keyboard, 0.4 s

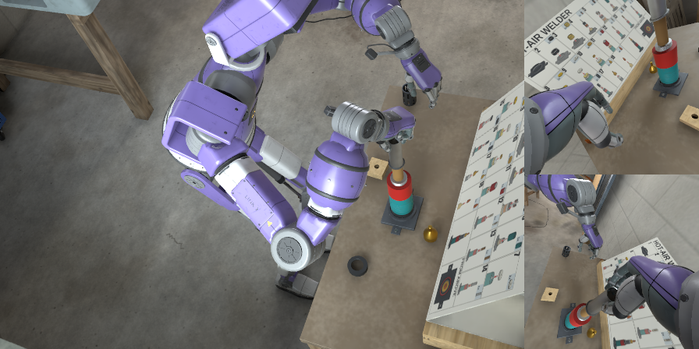R 18 1195 812, 1 100 -1, 78 0 63, 22, tips 16 26 124, 25 63 125, 7 63 125, -10 43 55. L 105 1345 1036, 0 100 1, -63 0 78, 29, tips 15 -16 124, 15 -77 125, 6 -44 74, -10 -41 66. Base. Camera 1527, -20 82 53, 97 23 0

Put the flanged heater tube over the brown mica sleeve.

R> f7 x15 L> x1
